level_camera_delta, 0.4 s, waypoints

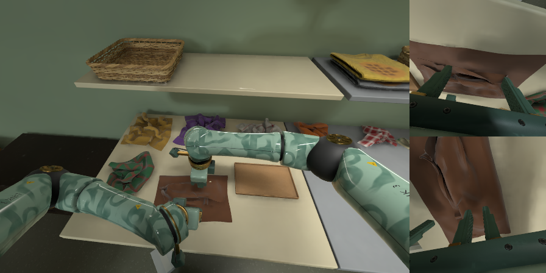R -13 523 284, 0 100 0, 8 0 100, 19. L -66 536 187, 4 89 45, -100 0 9, 90. Base. Head 6 46. Camera 1406, 0 72 70, 100 0 0

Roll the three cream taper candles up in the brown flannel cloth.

R492504498500500500500 L520514500500500500500 B500500500
